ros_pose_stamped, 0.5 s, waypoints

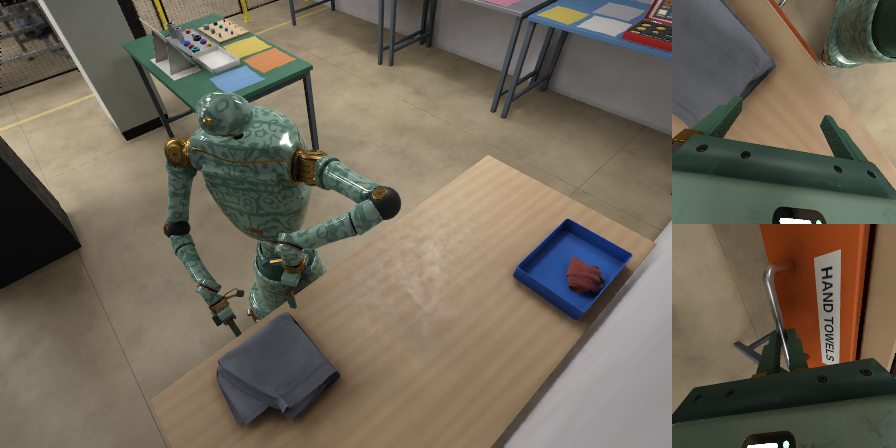R 487 29 701, 40 57 -72, 41 59 70, 12. L 383 264 941, 7 2 -100, -100 3 -7, 110. Base. Camera 948 606 1975, -62 -22 -75, -26 96 -6
right_pose: {position: {x: 0.4868, y: 0.0291, z: 0.7008}, orientation: {x: 0.276, y: 0.884, z: 0.359, w: 0.114}}
right_gripper: {position: 0.0117}
left_pose: {position: {x: 0.3826, y: 0.2639, z: 0.9410}, orientation: {x: -0.695, y: 0.718, z: -0.017, w: 0.032}}
left_gripper: {position: 0.1100}
base: {forward: 0.0000, left: 0.0000, turn_left: 0.000}

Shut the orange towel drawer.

right_pose: {position: {x: 0.4972, y: 0.0444, z: 0.7028}, orientation: {x: 0.279, y: 0.881, z: 0.365, w: 0.117}}
right_gripper: {position: 0.0004}
left_pose: {position: {x: 0.3837, y: 0.2646, z: 0.9400}, orientation: {x: -0.695, y: 0.718, z: -0.017, w: 0.031}}
